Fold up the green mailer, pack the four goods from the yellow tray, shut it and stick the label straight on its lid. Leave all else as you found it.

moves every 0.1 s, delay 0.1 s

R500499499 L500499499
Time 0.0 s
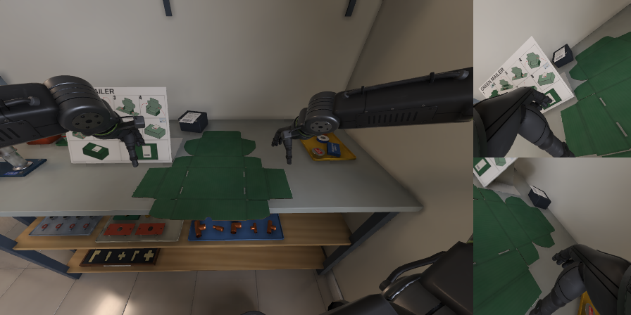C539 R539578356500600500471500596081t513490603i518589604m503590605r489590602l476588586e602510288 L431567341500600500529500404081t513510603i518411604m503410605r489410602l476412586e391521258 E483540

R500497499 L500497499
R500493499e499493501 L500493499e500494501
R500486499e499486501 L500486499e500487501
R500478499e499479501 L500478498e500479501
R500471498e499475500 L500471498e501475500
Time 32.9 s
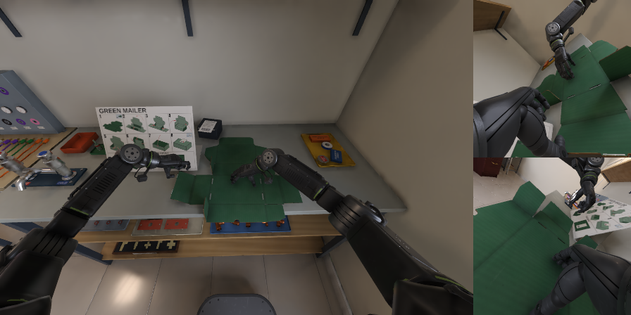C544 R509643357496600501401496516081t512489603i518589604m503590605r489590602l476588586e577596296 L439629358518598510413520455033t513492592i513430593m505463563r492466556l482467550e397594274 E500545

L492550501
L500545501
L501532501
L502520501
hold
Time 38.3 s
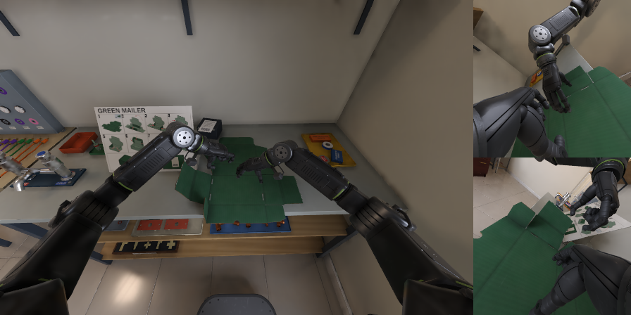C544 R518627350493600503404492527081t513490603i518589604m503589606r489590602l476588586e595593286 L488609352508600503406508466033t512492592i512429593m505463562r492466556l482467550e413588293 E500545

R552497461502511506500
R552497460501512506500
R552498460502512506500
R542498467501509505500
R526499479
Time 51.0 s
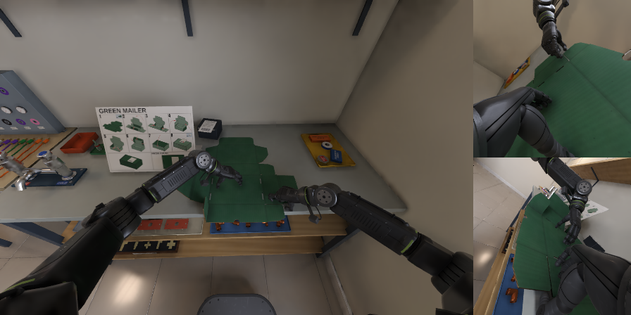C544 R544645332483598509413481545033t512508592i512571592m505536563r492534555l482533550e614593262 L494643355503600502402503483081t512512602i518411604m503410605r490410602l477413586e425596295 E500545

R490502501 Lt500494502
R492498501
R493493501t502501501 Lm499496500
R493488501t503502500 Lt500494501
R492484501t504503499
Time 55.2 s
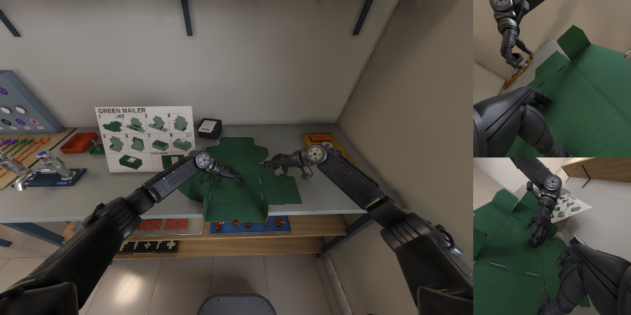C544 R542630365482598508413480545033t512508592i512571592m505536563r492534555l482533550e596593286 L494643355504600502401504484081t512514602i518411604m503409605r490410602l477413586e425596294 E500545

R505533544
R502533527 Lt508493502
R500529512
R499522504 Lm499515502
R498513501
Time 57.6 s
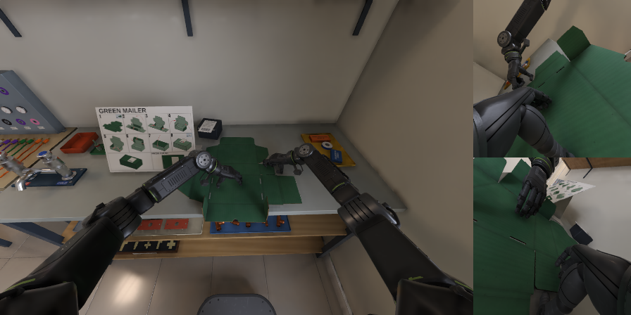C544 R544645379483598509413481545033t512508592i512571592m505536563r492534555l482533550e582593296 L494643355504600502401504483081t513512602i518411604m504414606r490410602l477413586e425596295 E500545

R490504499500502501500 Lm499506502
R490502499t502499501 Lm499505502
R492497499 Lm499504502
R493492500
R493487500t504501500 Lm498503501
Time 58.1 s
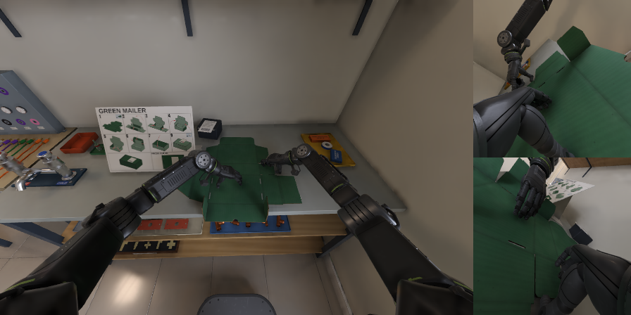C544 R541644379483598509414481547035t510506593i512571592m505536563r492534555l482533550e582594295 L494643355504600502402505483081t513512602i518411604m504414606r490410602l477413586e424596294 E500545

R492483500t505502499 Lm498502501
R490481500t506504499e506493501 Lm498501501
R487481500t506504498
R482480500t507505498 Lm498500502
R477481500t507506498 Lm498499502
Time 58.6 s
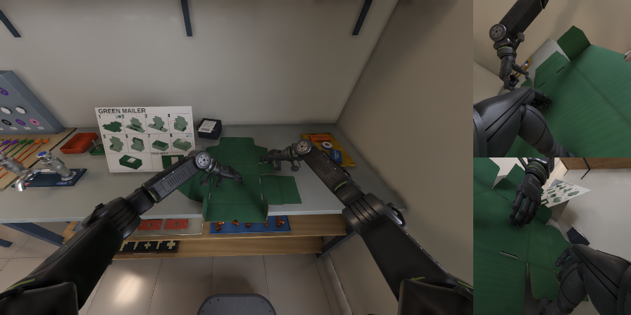C544 R539637379483598510414481546036t510504593i512571592m505536563r492534555l482533550e585591295 L493643355504600502401504483081t513512602i518411604m504414605r490410602l477413586e424596294 E500545

R470484500t507506498
R464490500t508506498 Lm498497501
R459498500t507506499
R457506501t507504499 Lt504493502m498496501
R459515501t506501500 Lm499496501
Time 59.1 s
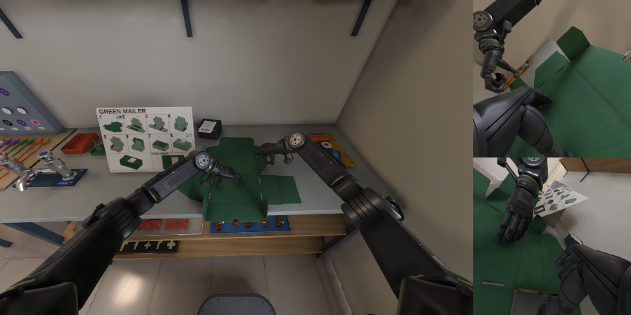C544 R527628380484598509413481546028t514513590i512571592m505536563r492534555l482533550e581590300 L493644356504600503402504483081t512511602i518411604m502413606r490410602l477413586e425596295 E500545

R463521501t504496501 Lm499496500
R467520501t501496501 Lt504495501m499495500
R472523500t499496501 Lm498495500
R478528500t498496501 Lt503496500
R485529501t497497501 Lm497495500
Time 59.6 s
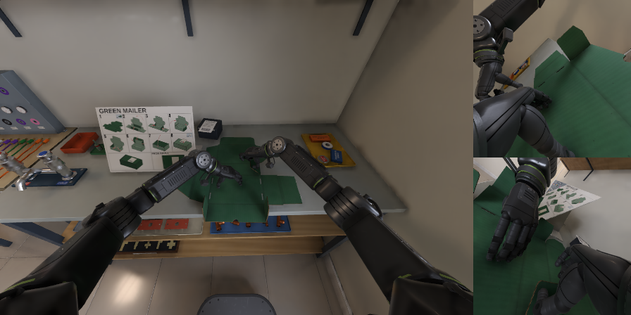C544 R513637379483598509414481547032t518509591i512571592m505536563r492534555l482533550e571593300 L494643355503600502401503483081t513510603i518411604m504412606r490410602l477413586e425596295 E500545

R492521501 Lt503497501m497495500
Rt497499501 Lm497495500
Rt497500501
Lm498496500
Rt496500501 Lm499497500
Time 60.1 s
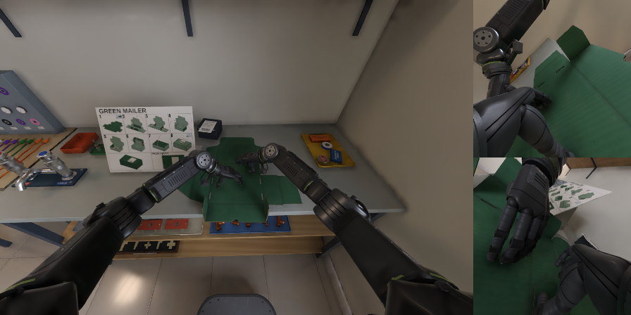C544 R510643379483598509414481547033t515508592i512571592m505536563r492534555l482533550e568594300 L494643355503600502401503483081t513511602i518411604m502409605r490410602l477413586e425596295 E500545

hold
R501502501t496499501
R505492501t497499501 Lm500498501
R511477501
R518463500 Lm500499501
R524458498e531486500
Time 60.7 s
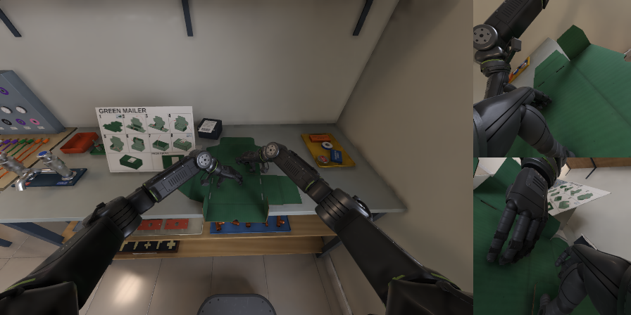C544 R512638379483598509414481547034t511507593i512571592m505536563r492534555l482533550e572593299 L494643355503600502402503483081t514510603i518411604m503409605r490410602l477413586e425596294 E500545

R531460495t501500500 Lm499500500
R536465492t502501499 Lt503496500
R545477486499500500500
R553491479 Lm500500501
R560502474 Lt503495501m500501501
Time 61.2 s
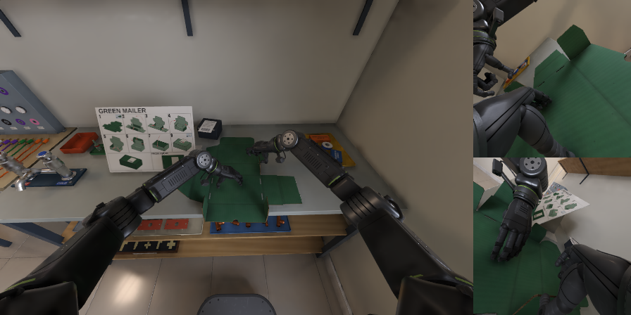C544 R527624375483598510414481547033t512508592i512571592m505536563r492534555l482533550e589589295 L494643355502600502401503483081t513511602i518411604m503408604r490410602l477413586e425596294 E500545

R563509471
R562517471 Lm500502501
R559525472 Lm500502502
R555533474 Lm500503502
R551537476
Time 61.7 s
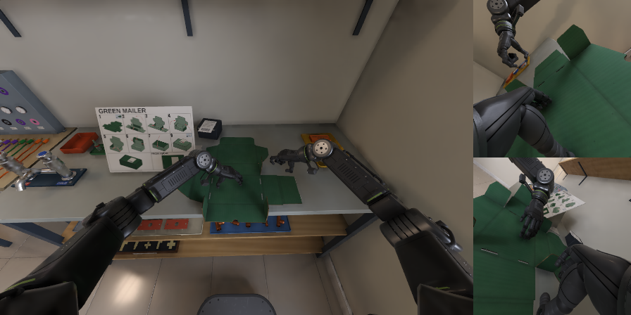C544 R553629363483598509414480547033t512508592i512571592m505536563r492534555l482533550e605591279 L494643355503600502402503483081t513511602i518411604m503409605r490410602l477413586e425596294 E500545

R538539482
R523537489e503507488 Lm500503502
R509530495 Lm500504502
R502520499
R499512500
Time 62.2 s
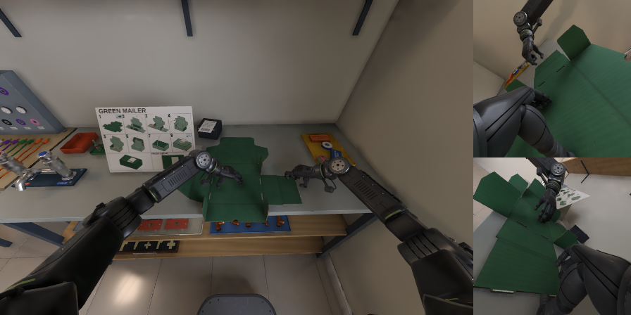C544 R565644357483598509414480547033t512508592i512571592m505536563r492534555l482533550e607594274 L494643355503600502402503483081t513511602i518411604m503409605r490410602l477413586e425596294 E500545

hold
hold
Rt500499501 Lm500505501
hold
Lt503494502
Rt501499501
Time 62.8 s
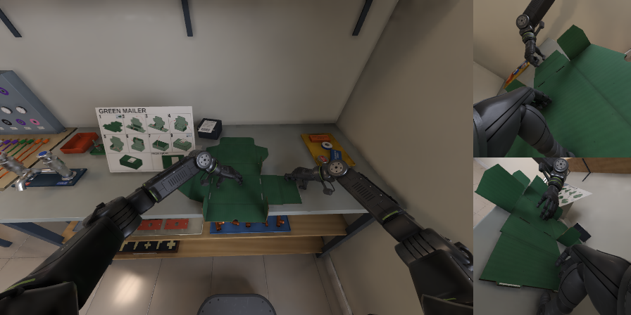C544 R565645357483598509414481547032t512509591i512571592m505536563r492534555l482533550e606594274 L494643355503600502402503483081t513511602i518411604m503409605r490410602l477413586e425596295 E500545

Lm501505502
Lm501505502
hold
Lt503494501
Rt500498502 Lm501505502
hold
Lt503495500m501506502
Rt501498502
Lt503496501
Lm501507502
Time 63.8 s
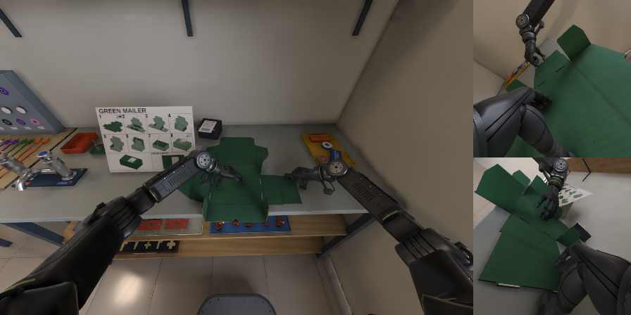C544 R565645358483598509414481547033t513508592i512571592m505536563r492534555l482533550e607594274 L494643355503600502402503483081t513511601i518411604m503409605r490410602l477413586e425596295 E500545

R497503500
R494503501 Lt503494502m501507503
R490503501t501498501
R488503501
R489500501 Lm501507502
R492494500t502499501
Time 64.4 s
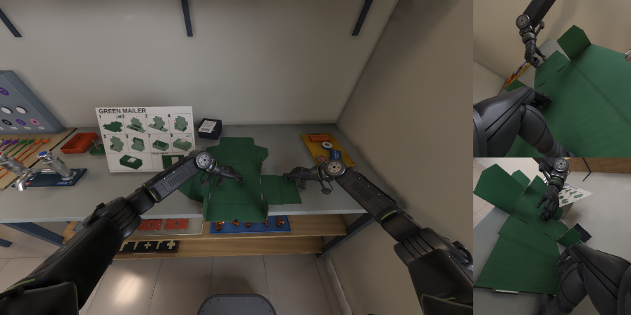C544 R563645358484598509414481547034t512507592i512571592m505536563r492534555l482533550e606595275 L494643356504600502402504483081t513512602i518411604m503410606r490410602l477413586e425596295 E500545

R493489500 Lt503494501
R493484500t503502500
R491481500t504503499
R489480500
R485479501t505505498
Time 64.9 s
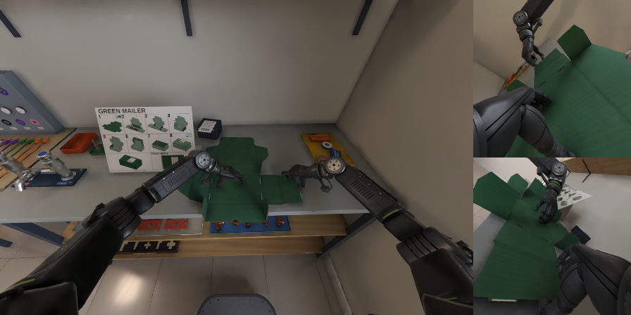C544 R561640357483598509414481547037t510504594i512571592m505536563r492534555l482533550e607593274 L493643355504600502402504483081t514512602i518411604m504410605r490410602l477413586e424596294 E500545

R482478501t506506497
R475479501
R469482501t506507497 Lm501507501
R466483501500500502500t506507498
R468484500501500504500t506506499
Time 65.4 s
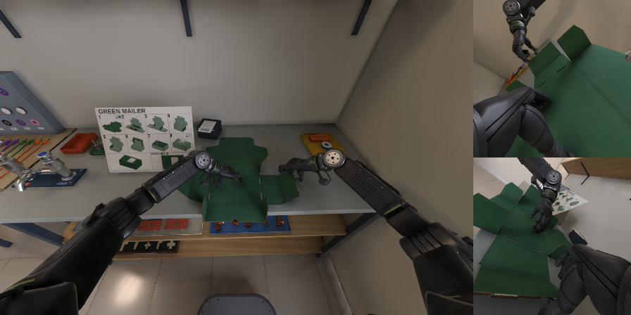C544 R554630358484598509413482547034t512507591i512571592m505536563r492534555l482533550e607591277 L493644356503600502402504483081t513512602i518411604m503410605r490410602l477413586e424596295 E500545

R473482501502500505500t506504499
R478476500503501505500t504501500 Lm501507502
R477471500t498498501e500493507
R472471500t495496502
R466475501 Lt502494501
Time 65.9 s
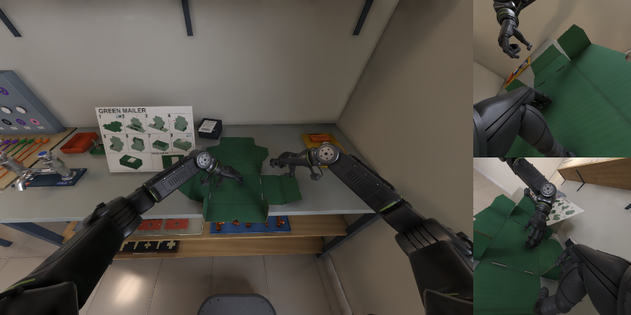C544 R543620358479597512415476546030t516511591i512571592m505536563r492534555l482533550e606589279 L494643355503600502402503483081t514511602i518411604m504409605r490410602l477413586e425596294 E500545

R461480501
R458485501 Lm500508502
R457490501
R458495501 Lm500509502
R459499501
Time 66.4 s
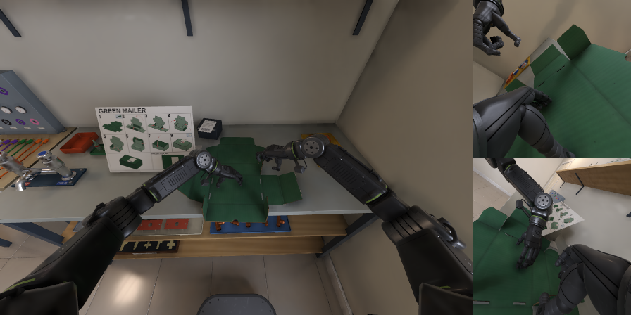C544 R527613358479597512415476547033t513508592i512571592m505536563r492534555l482533550e599590287 L494643355503600502402503483081t513511602i518411604m503409605r490410602l477413586e425596294 E500545

R468501501 Lt502494502m501509503
R481501501
Lt502493502
Lm500509502
hold
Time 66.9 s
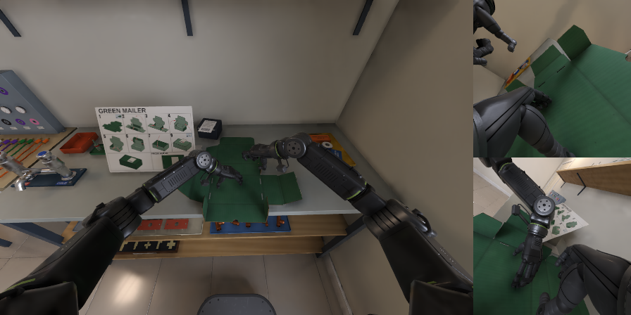C544 R517613358479597512415476546033t513508592i512571592m505536563r492534555l482533550e594591290 L494643355503600502402504483081t514512602i518411604m503410605r490410602l477413586e425596294 E500545

hold
Lt502493501
hold
R500501500 Lt502494501m501509502
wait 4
R522507500
R546514500499500499500 Lm500510502
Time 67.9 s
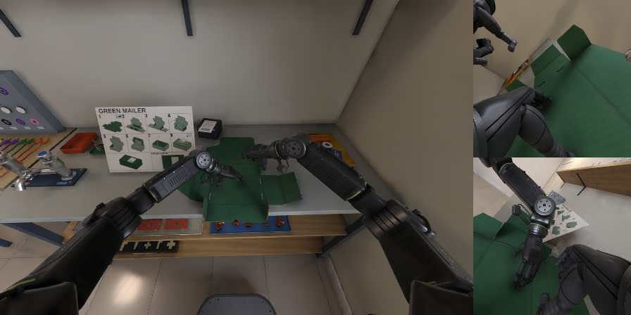C544 R518613358479597512415476546033t513508592i512571592m505536563r492534555l482533550e596591289 L494643355503600502402504483081t514512602i518411604m503410605r490410602l477413586e425596294 E500545

R564519499
R570521499499500498500
R570521499499500498500
R570521500498500497500 Lm501510502
R569522500
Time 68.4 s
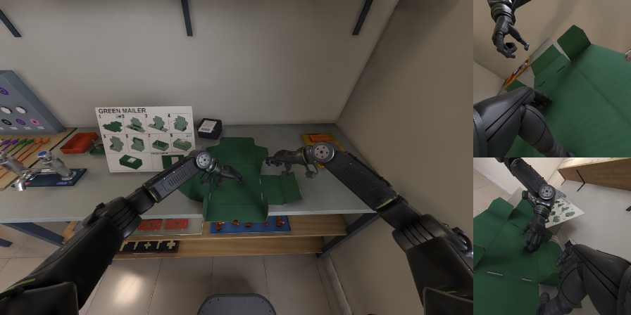C544 R547622357481598510414478547033t513508592i512571592m505536563r492534555l482533550e607589278 L494643355503600502402504483081t513512602i518411604m503410605r490410602l477413586e425596294 E500545

R564525500
R546535499499500498500 Lt501494501
R525546500 Lm501511502
R508549500e491514500
R500544500e489513502
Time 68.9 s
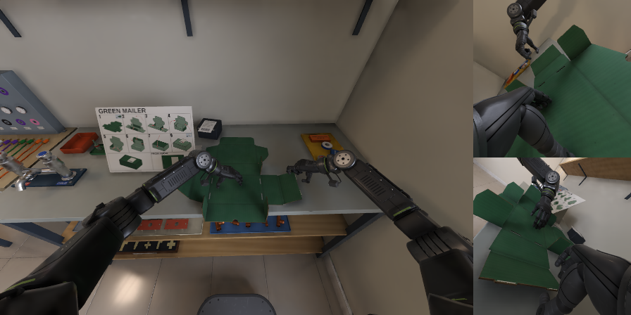C544 R565637357482598509414480547033t513508592i512571592m505536563r492534555l482533550e609592273 L494643355503600502402504483081t513512602i518411604m503410605r490410602l477413586e424596294 E500545

R498531500
R498519500
hold
R499504500 Lt501493502
Ri500500501
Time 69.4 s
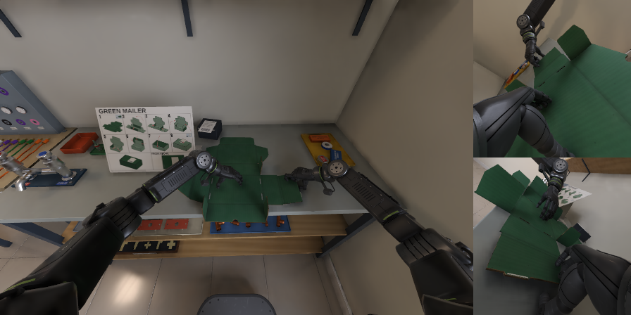C544 R565646357483598509414481547032t513509591i512571592m505536563r492534555l482533550e607594274 L494644355503600502402504483081t513512602i518411604m503410605r490410602l477413586e425596295 E500545

Lm501511502
hold
R498503501t500498501
hold
Lt501492502
Ri501500500
hold
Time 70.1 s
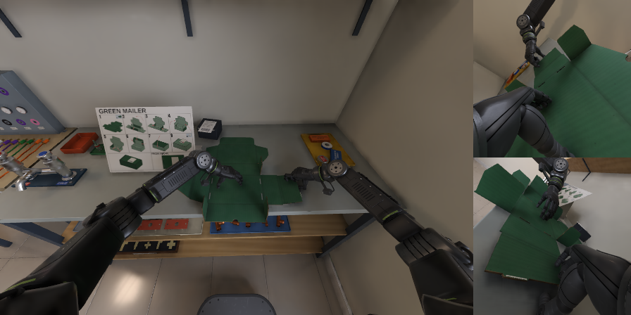C544 R565645358483598509414481547033t513508591i513571593m505536563r492534555l482533550e607594274 L494644355503600502402504483081t513512602i518411604m503410605r490410602l477413586e425596295 E500545

Rt500498502 Lt502493501
hold
hold
Rt499498502 Lt502494501
Ri499499500
Lm502511502
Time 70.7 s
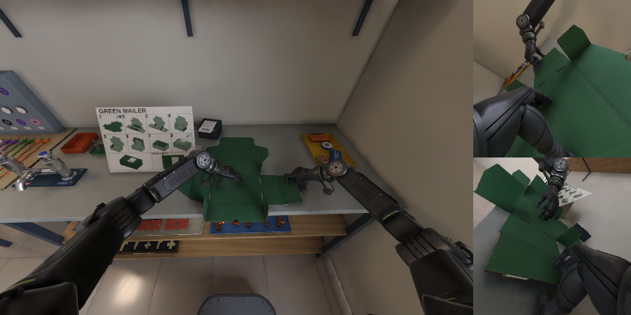C544 R565645358484598509414481547033t513508592i512570593m505536563r492534555l482533550e607594274 L494644356503600502402503483081t513512602i518411604m503410605r490410602l477413586e425596295 E500545

hold
R498504501i500500499
R495504501
R492504501
R489504501
R488502501t501499501i500500501
R490497500 Lm502511502
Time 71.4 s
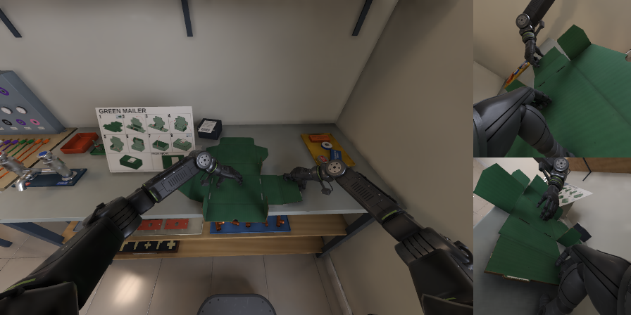C544 R563645358484598509414482547034t511507592i513570592m505536563r492534555l482533550e606594275 L494644356503600502402504483081t513512602i518411604m503410605r490410602l477413586e425596295 E500545

R492492500
R494486500t502500501
R494482500t501501500
R493480500t500501499
R491480501t500501499 Lm501512502
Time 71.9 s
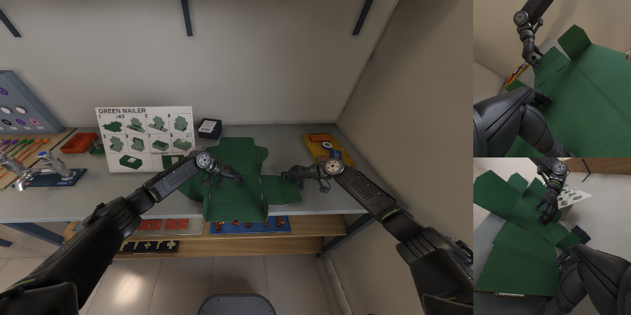C544 R560641357483598509414481547034t513507593i513570593m505536563r492534555l482533550e607593274 L494643355503600502402504483081t514512602i518411604m504410605r490410602l477413586e425596294 E500545

R487479501
R482479501
R477480500 Lt500493501m500512502
R473481500500500501500
R474480500501500502500 Lt500493502
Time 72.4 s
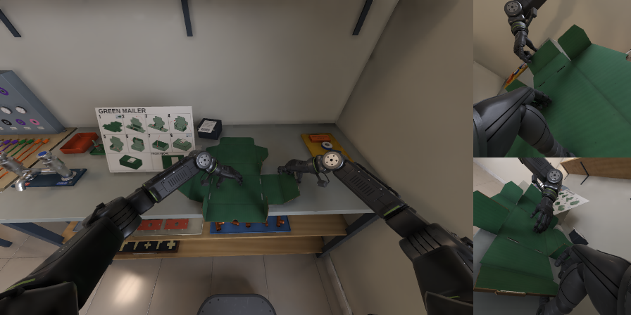C544 R554632357483598509414481547033t513507592i513570593m505536563r492534555l482533550e607591276 L494643355503600502402504483081t514512602i518411604m504410605r490410602l477413586e425596294 E500545

R477478501502499503500t500501499
R480474501502499504500 Lt501492502
R479472501
R474471500501500502500 Lm501511503
R468474501 Lm501511503
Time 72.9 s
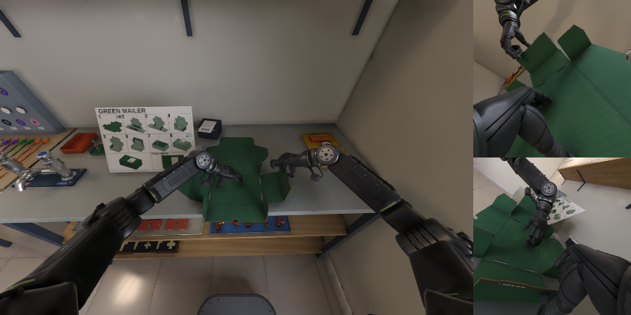C544 R544621358479597511414476546033t512508592i513570593m505536563r492534555l482533550e606590279 L494643355503600502402504483081t513512602i518411604m503411605r490410602l477413586e424596294 E500545

R462479500t501501500e490496516
R459483501
R458489501 Lm501511502
R457493501
R458498501
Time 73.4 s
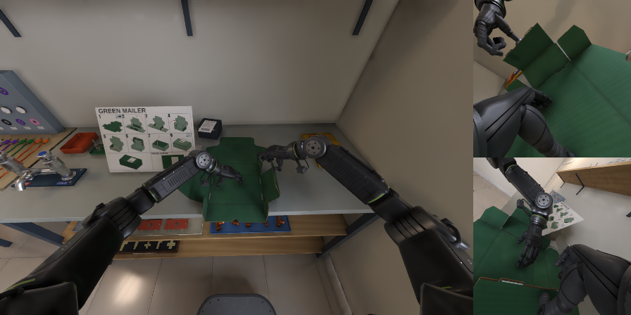C544 R528613358479597511414476546032t513508592i513570593m505536563r492534555l482533550e600589286 L494643355504600502402504483081t513512602i518411604m503410605r490410602l477413586e425596294 E500545

R463500501
R476501501 Lt500492501
hold
R497501500
Rt500499501
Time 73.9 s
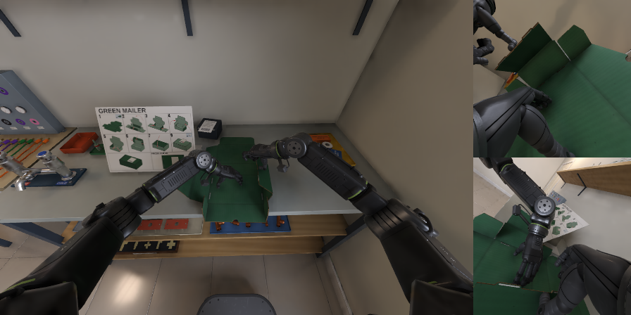C544 R517613358479597511415476546032t513509592i513570593m505536563r492534555l482533550e595590290 L494643355503600502402504483081t513511602i518411604m503410605r490410602l477413586e425596294 E500545

Lt500493502
hold
hold
R501493498 Lm501511502
R503481494t501500500
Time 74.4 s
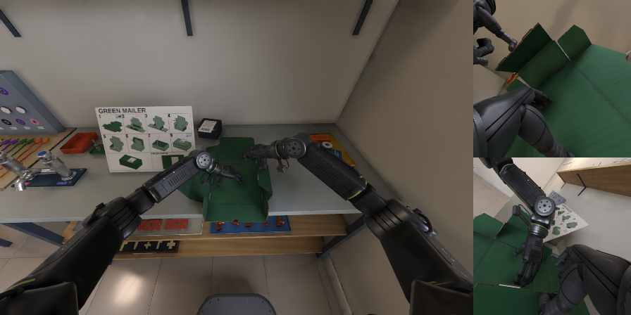C544 R517613358479597511415476546033t513508592i513570593m505536563r492534555l482533550e595590290 L494643355504600502402504483081t513512602i518411604m503411605r490410602l477413586e425596294 E500545

R502476486500503500500
R498480476499508500500t501500499 Lt500492502
R491493463498515499500t500500499
R484506451498521498500
R479516444498524498500t499500500 Lt500493501
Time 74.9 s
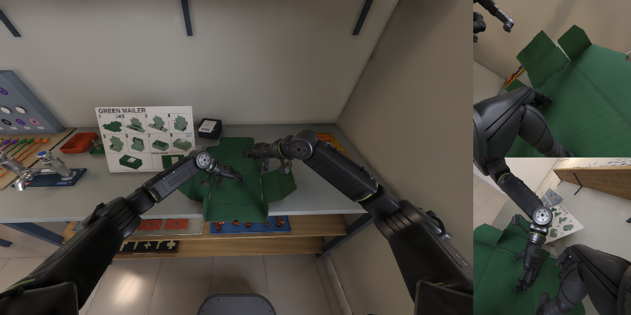C544 R516606348481597513420477556033t513508592i513570593m505536563r492534555l482533550e600590286 L494643355504600502402504482081t513512602i518411604m503411605r490410602l477413586e425596294 E500545

R477519442498526498500
R477525447500524500500
R479532453503519503500
R481542461507512506500 Lt500494501
R483551467511505508500
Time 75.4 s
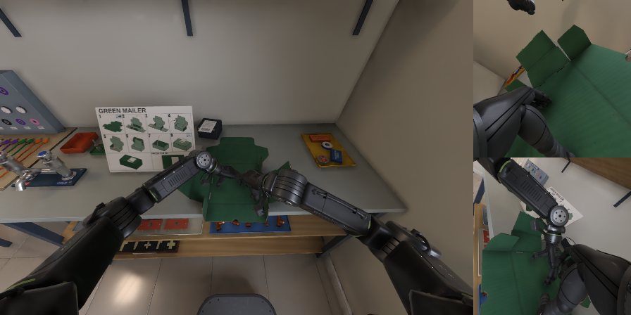C544 R508617325486597519443477579033t513508592i513570593m505536563r492534555l482533550e595605275 L494643355503600502402504483081t513512602i518411604m503410605r490410602l477413586e425596294 E500545

R486554474512502508500 Lm501511501
R489553480511500507500
R492547487508499505500
R495541495 Lm501511502
R498529499
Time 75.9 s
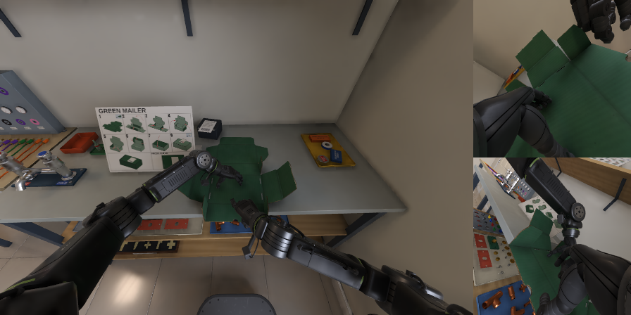C544 R502638317477592533448460575033t513508592i513570593m505536563r492534555l482533550e594614256 L494643355503600502402503482081t513512602i518411604m503410605r490410602l477413586e425596295 E500545

R499516501
R500506501 Lm501512502
hold
hold
hold
Lm501512503
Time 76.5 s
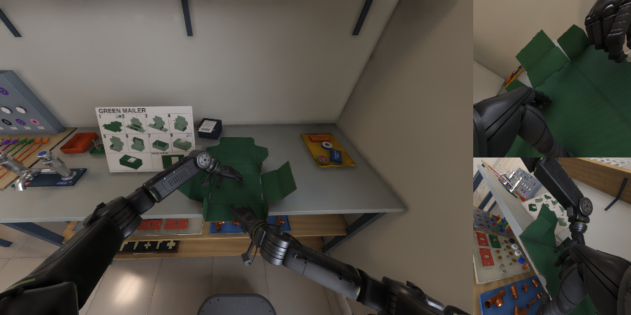C544 R502644316477591534448459575033t513508592i513570593m505536563r492534555l482533550e594615255 L494643355503600502402503482081t513512602i518411604m503410605r490410602l477413586e425596295 E500545

hold
hold
R500500502
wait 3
R499500500
hold
hold
Lm502513502
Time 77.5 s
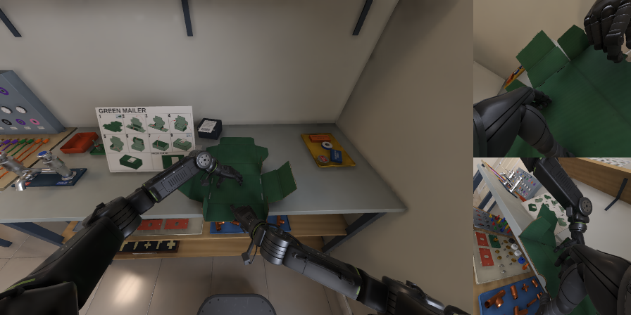C544 R502643317477591534448459575033t513508592i513570593m505536563r492534555l482533550e594615255 L494643355503600502402504482081t513512602i518411604m503410605r490410602l477413586e425596295 E500545

Lt500493501
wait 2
R500506504e500499503
R500510506e499500503 Lm501513502
R500510510e498499505
R500505512e498499506
R500502513e498499508
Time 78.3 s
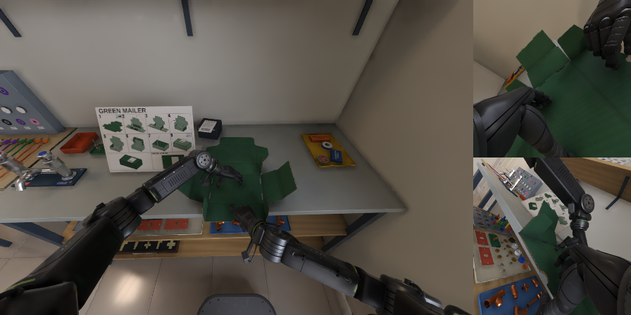C544 R502646319477591534448459575033t513508592i513570593m505536563r492534555l482533550e593615256 L494643355503600502402504482081t513512602i518411604m503410605r490410602l477413586e425596295 E500545

R500499513e498499509
R500494510e500498509 Lt500492502
R500487507e501496509
R500481505497501498500e501494514
R499478508495501496500e499491522 Lm501513502
